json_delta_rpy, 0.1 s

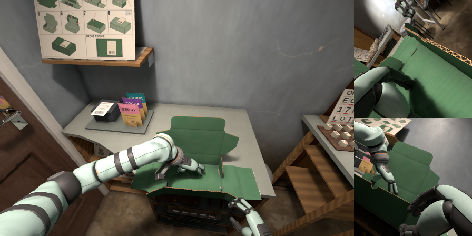R 306 -127 857, 45 49 -75, 84 5 54, 24, tips 13 23 103, 17 58 105, 4 61 105. L 442 12 814, 13 0 -99, -7 100 -1, 76, tips 13 5 105, 18 -83 105, 4 -84 105. Base. Head 8 34. Camera 146 11 1367, 74 11 -66, 14 -99 -2

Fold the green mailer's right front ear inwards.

{"right": {"position": {"x": -0.6, "y": -8.9, "z": -9.5}, "rotation": {"roll": -1.0, "pitch": 3.1, "yaw": -0.9}, "grip": 0.38}, "left": {"grip": 0.76}}
